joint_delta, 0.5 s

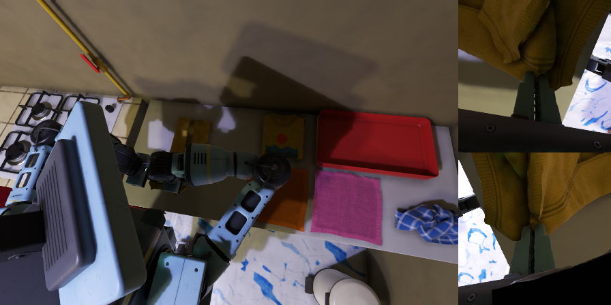R joints 114 34 -83 136 90 -95 14, 329 -107 139, 0 0 -100, 100 -4 0, 3. L joints 112 19 -84 125 87 -96 14, 333 29 127, -1 -1 -100, -100 3 1, 4. Torso joints 385. Base. Camera 197 -385 898, 33 16 -93, 16 -98 -11

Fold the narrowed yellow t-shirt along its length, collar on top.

R500500500500500500500501 L500500500499500500499500 B442500500
